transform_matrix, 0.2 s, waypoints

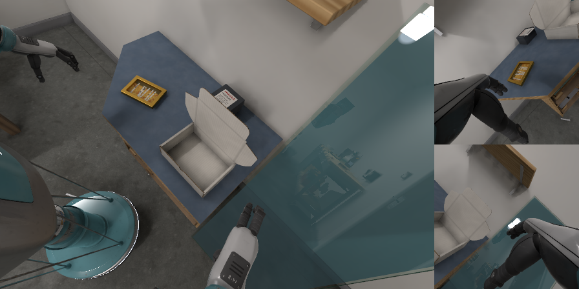R 405 -457 302, 41 8 -91, 89 18 42, 96, tips 15 -12 123, 21 106 124, 4 106 125. L 354 298 165, 2 -2 -100, -99 11 -2, 94, tips 15 8 124, 21 -100 125, 4 -101 125. Base. Camera 314 -395 735, 42 22 -88, 70 -69 16
right matrix: -0.192 0.890 0.414 0.405 0.981 0.176 0.077 -0.457 -0.004 0.421 -0.907 0.302; gripper: 0.096; thumb: 0.015 -0.012 0.123; index: 0.021 0.106 0.124; middle: 0.004 0.106 0.125
left matrix: -0.112 -0.994 0.019 0.354 -0.994 0.112 -0.015 0.298 0.013 -0.020 -1.000 0.165; gripper: 0.094; thumb: 0.015 0.008 0.124; index: 0.021 -0.100 0.125; middle: 0.004 -0.101 0.125
base: 0.000 0.000 0.000

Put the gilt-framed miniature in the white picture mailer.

right matrix: -0.192 0.890 0.413 0.406 0.981 0.176 0.077 -0.457 -0.004 0.420 -0.907 0.302
left matrix: -0.342 -0.938 0.060 0.398 -0.939 0.339 -0.056 0.290 0.032 -0.076 -0.997 0.181; gripper: 0.073; thumb: 0.015 -0.005 0.124; index: 0.021 -0.088 0.125; middle: 0.004 -0.089 0.125
